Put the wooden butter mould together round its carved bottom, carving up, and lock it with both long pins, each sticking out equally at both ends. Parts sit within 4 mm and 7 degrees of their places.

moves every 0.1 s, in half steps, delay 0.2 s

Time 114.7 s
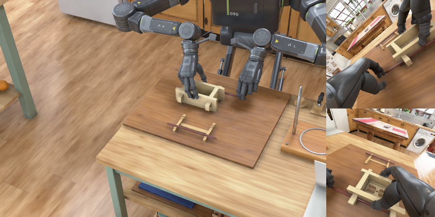C541 R515796617533593482453500412078t515500624i524593626m506593625r490540566l478539559e444755691 L556801612493599488546514588016t515469625i524437626m507438626r490459566l478461560e647765616

Rt501520500m500490500 L474498515
L476498516
L479498513
Rm500490499 L484498511
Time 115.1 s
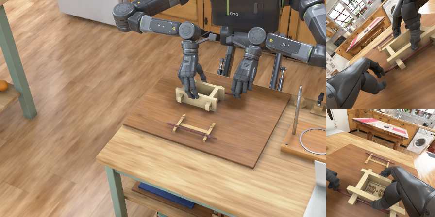C541 R515796617533593482453500412077t515501625i524593625m506593625r490540566l478539559e444755691 L552801615493599488546514587016t515469625i524437626m507438626r490459566l478461560e641766615

L488498508
hold
hold
Rt501520500
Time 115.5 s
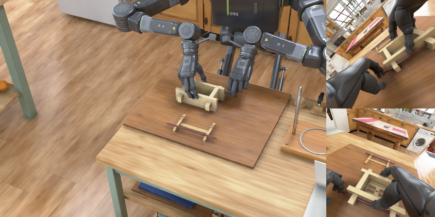C541 R515796617533593482453500412077t515500625i524593625m507593625r490540566l478539559e444755690 L548801617493599488546514588016t515469625i524437626m507438626r490459566l478461560e636767614

Ri499490501
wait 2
L514488493
L526480481t500501500m500499500
L526468450501500498500
Ri499490500 L516462424503500497500e538460499
L501460402506500496500e521458496
